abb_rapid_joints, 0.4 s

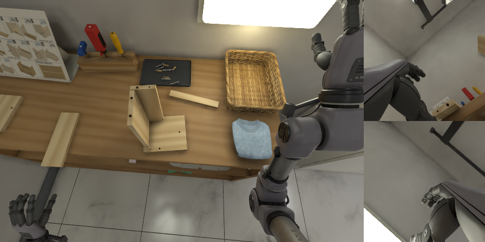R joints 20 9 138 0 -31 0, 525 -286 1243, 100 -5 -1, 2 14 99, 68, tips 14 5 124, 24 88 126, 5 88 125, -15 88 121, -37 89 109. L joints -43 33 73 31 94 10, 200 517 788, 100 -3 0, 0 0 -100, 96, tips 15 12 123, 26 -105 124, 5 -106 125, -16 -104 122, -39 -100 104. Torso joints 352. Base. Head 0 66. Camera 220 0 1442, 41 0 -91, 0 -100 0
T_ROB_R: MoveAbsJ [19.7,8.6,137.5,-0.2,-31.0,0.1], vmax, fine, tool0;
T_ROB_R: g_MoveTo 68.2;
T_ROB_R: Set_thumb [14.4,5.0,124.0];
T_ROB_R: Set_index [24.2,88.0,125.5];
T_ROB_R: Set_middle [5.0,88.4,125.1];
T_ROB_R: Set_ring [-14.5,88.4,121.4];
T_ROB_R: Set_little [-36.8,88.5,109.1];
T_ROB_L: MoveAbsJ [-42.7,33.3,73.0,31.2,94.1,10.3], vmax, fine, tool0;
T_ROB_L: g_MoveTo 96.0;
T_ROB_L: Set_thumb [14.7,12.1,123.0];
T_ROB_L: Set_index [25.9,-105.3,124.0];
T_ROB_L: Set_middle [5.0,-106.1,125.4];
T_ROB_L: Set_ring [-15.9,-104.0,121.9];
T_ROB_L: Set_little [-39.2,-99.7,104.1];
Set_torso [352.1];
Set_base [0.0,0.0,0.0];
Set_head [0.0,65.9];

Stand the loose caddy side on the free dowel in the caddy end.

T_ROB_R: g_MoveTo 68.7;
T_ROB_R: Set_thumb [14.5,4.9,124.0];
T_ROB_R: Set_index [24.5,87.3,125.5];
T_ROB_R: Set_middle [5.0,88.5,125.1];
T_ROB_R: Set_ring [-14.7,88.2,121.4];
T_ROB_R: Set_little [-36.7,88.7,109.7];
T_ROB_L: MoveAbsJ [-38.3,33.4,72.9,30.7,89.8,10.5], vmax, fine, tool0;
T_ROB_L: g_MoveTo 79.1;
T_ROB_L: Set_thumb [14.7,-1.2,124.8];
T_ROB_L: Set_index [24.6,-89.9,125.5];
T_ROB_L: Set_middle [5.0,-95.1,125.0];
T_ROB_L: Set_ring [-14.6,-89.9,121.6];
T_ROB_L: Set_little [-37.5,-89.7,108.6];
Set_base [0.0,-0.2,0.0];
